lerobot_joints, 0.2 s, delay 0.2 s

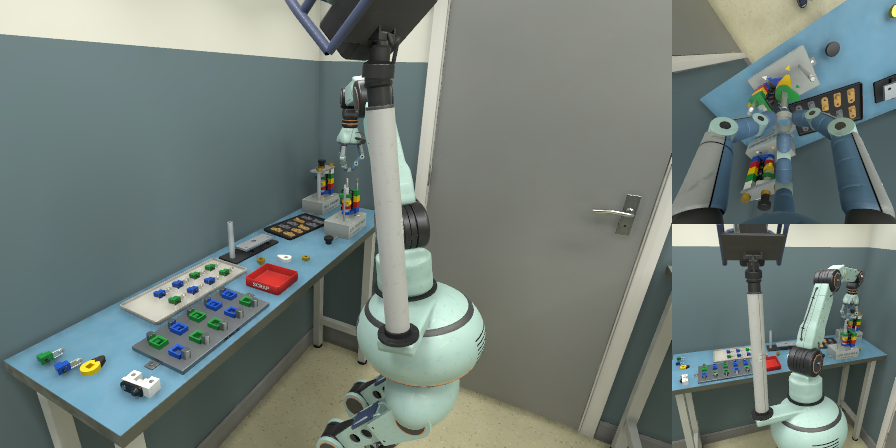R joints 55 25 70 8 80 -86, 325 -442 265, 0 0 -100, 87 49 0, 21, tips 0 -18 145, 16 9 146, -16 9 146. Torso joints 244. Base. Camera -291 897 597, 41 -84 -36, -89 -45 3
{"j1.pos": 55.1, "j2.pos": 25.0, "j3.pos": 69.7, "j4.pos": 7.8, "j5.pos": 80.4, "j6.pos": -85.7, "grip.pos": 15, "thumb_x.pos": 0.0, "thumb_y.pos": -18.1, "thumb_z.pos": 145.5, "index_x.pos": 16.2, "index_y.pos": 9.5, "index_z.pos": 145.6, "middle_x.pos": -15.8, "middle_y.pos": 8.7, "middle_z.pos": 145.9, "t1.pos": 243.9, "forward.pos": 0.0, "left.pos": 0.0, "turn_left.pos": 0.0}

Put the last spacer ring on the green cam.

{"j1.pos": 55.0, "j2.pos": 25.0, "j3.pos": 70.7, "j4.pos": 7.7, "j5.pos": 79.2, "j6.pos": -85.7, "grip.pos": 4, "thumb_x.pos": 0.0, "thumb_y.pos": -4.3, "thumb_z.pos": 138.6, "index_x.pos": -0.8, "index_y.pos": -2.5, "index_z.pos": 135.6, "middle_x.pos": 3.2, "middle_y.pos": -0.3, "middle_z.pos": 134.9, "t1.pos": 243.9, "forward.pos": 0.0, "left.pos": -0.2, "turn_left.pos": 0.0}
